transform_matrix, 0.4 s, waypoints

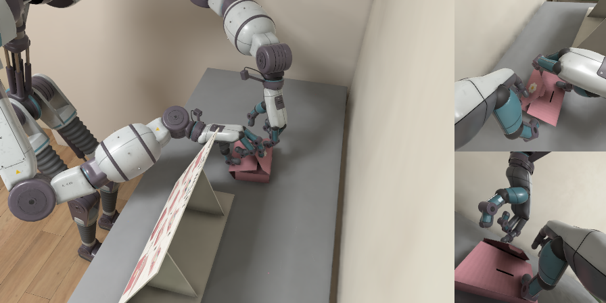R 766 -48 80, 63 -3 -77, 77 -3 63, 48, tips 21 9 140, 22 99 146, 8 54 93. L 764 58 92, -43 8 -90, -74 54 40, 40, tips 22 -17 145, 22 -99 146, 8 -55 93. Base. Camera 956 -832 886, -23 68 -69, 95 30 -2
right matrix: 0.037 0.774 0.632 0.766 0.999 -0.026 -0.025 -0.048 -0.003 0.632 -0.775 0.080; gripper: 0.048; thumb: 0.021 0.009 0.140; index: 0.022 0.099 0.146; middle: 0.008 0.054 0.093
left matrix: -0.515 -0.744 -0.426 0.764 -0.841 0.535 0.081 0.058 0.168 0.400 -0.901 0.092; gripper: 0.040; thumb: 0.022 -0.017 0.145; index: 0.022 -0.099 0.146; middle: 0.008 -0.055 0.093
base: 0.000 0.000 0.000

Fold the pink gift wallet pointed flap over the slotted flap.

right matrix: 0.038 0.770 0.637 0.767 0.999 -0.027 -0.027 -0.048 -0.003 0.637 -0.771 0.077; gripper: 0.052; thumb: 0.021 0.005 0.141; middle: 0.009 0.054 0.093
left matrix: -0.514 -0.740 -0.434 0.759 -0.840 0.537 0.080 0.058 0.173 0.406 -0.897 0.084; index: 0.022 -0.098 0.146
